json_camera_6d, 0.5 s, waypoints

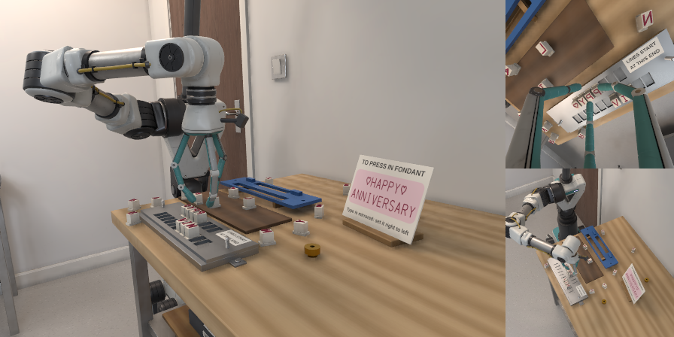R -103 63 765, 0 96 30, -55 24 -80, 39, tips 0 -26 200, 22 13 200, -23 13 200. Camera 268, -4 -98 -19
{"arm": {"position": [-0.103, 0.063, 0.765], "rotation": [0.836, 0.166, -0.523, -0.549, 0.245, -0.799], "gripper": 0.039, "thumb": [0.000, -0.026, 0.200], "index": [0.022, 0.013, 0.200], "middle": [-0.023, 0.013, 0.200]}}

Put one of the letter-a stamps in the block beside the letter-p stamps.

{"arm": {"position": [-0.077, 0.029, 0.892], "rotation": [0.163, 0.218, -0.962, -0.986, 0.064, -0.153], "gripper": 0.039, "thumb": [0.000, -0.026, 0.200], "index": [0.022, 0.013, 0.200], "middle": [-0.023, 0.013, 0.200]}}
